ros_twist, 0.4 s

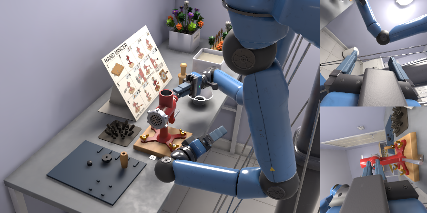R 404 -198 156, 36 93 0, 0 0 -100, 14. L 181 12 157, -35 -94 0, -49 18 85, 94. Base. Camera -43 938 901, 35 -76 -55, -90 -43 1

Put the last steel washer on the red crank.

right_twist: {linear: {x: 0.005, y: 0.019, z: 0.000}, angular: {x: 0.00, y: 0.00, z: 0.00}}
right_gripper: {position: 0.000}
left_twist: {linear: {x: 0.000, y: 0.000, z: 0.000}, angular: {x: 0.00, y: 0.00, z: 0.00}}
left_gripper: {position: 0.094}
cmd_vel: {linear: {x: 0.000, y: 0.000}, angular: {z: 0.000}}
